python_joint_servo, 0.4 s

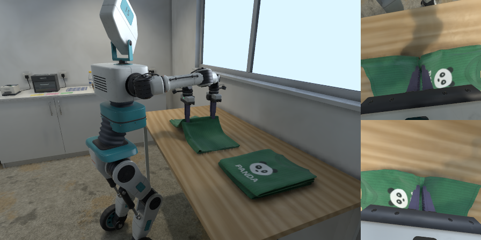R joints 96 22 -108 58 -77 80 -126, 602 -192 881, 0 0 -100, -35 -94 0, 9. L joints 76 -12 -76 69 71 -100 57, 424 -128 881, 0 0 -100, 35 94 0, 7. Torso joints 337. Base. Camera -437 -1062 1338, 61 71 -34, 76 -65 0
right.servo_j([1.681, 0.384, -1.888, 1.009, -1.338, 1.393, -2.201])
right.gripper.move(0.009)
left.servo_j([1.325, -0.207, -1.330, 1.207, 1.235, -1.745, 0.997])
left.gripper.move(0.007)
torso.move(0.337)
base.move(0.000, 0.000, 0.000)

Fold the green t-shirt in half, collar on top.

right.servo_j([1.748, 0.380, -1.866, 1.001, -1.311, 1.470, -2.205])
right.gripper.move(0.008)
left.servo_j([1.458, -0.195, -1.351, 1.220, 1.380, -1.755, 1.027])
left.gripper.move(0.004)
torso.move(0.335)
